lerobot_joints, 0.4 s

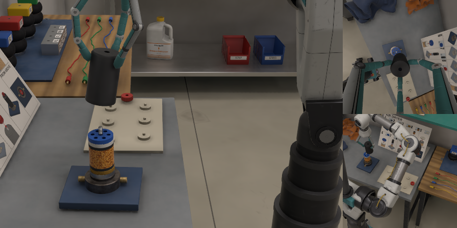R joints 124 2 -93 85 -70 85 -57, 451 195 273, 16 9 -98, 76 -65 6, 51, tips 0 -31 198, 28 17 199, -27 17 198. Torso joints 280. Base. Camera 250 1069 606, 8 -89 -45, -99 -10 2
{"j1.pos": 124.1, "j2.pos": 2.4, "j3.pos": -93.3, "j4.pos": 84.9, "j5.pos": -69.7, "j6.pos": 84.5, "j7.pos": -57.3, "grip.pos": 29, "thumb_x.pos": 0.0, "thumb_y.pos": -31.3, "thumb_z.pos": 197.8, "index_x.pos": 27.8, "index_y.pos": 16.6, "index_z.pos": 198.7, "middle_x.pos": -27.0, "middle_y.pos": 16.6, "middle_z.pos": 198.5, "t1.pos": 279.5, "forward.pos": 0.0, "left.pos": 0.0, "turn_left.pos": 0.0}

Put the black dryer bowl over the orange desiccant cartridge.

{"j1.pos": 120.3, "j2.pos": -2.7, "j3.pos": -94.9, "j4.pos": 73.9, "j5.pos": -64.7, "j6.pos": 90.9, "j7.pos": -63.9, "grip.pos": 21, "thumb_x.pos": 0.0, "thumb_y.pos": -7.2, "thumb_z.pos": 191.0, "index_x.pos": -4.5, "index_y.pos": -4.9, "index_z.pos": 185.7, "middle_x.pos": 4.6, "middle_y.pos": -1.7, "middle_z.pos": 186.6, "t1.pos": 279.5, "forward.pos": 0.1, "left.pos": -0.2, "turn_left.pos": 0.0}
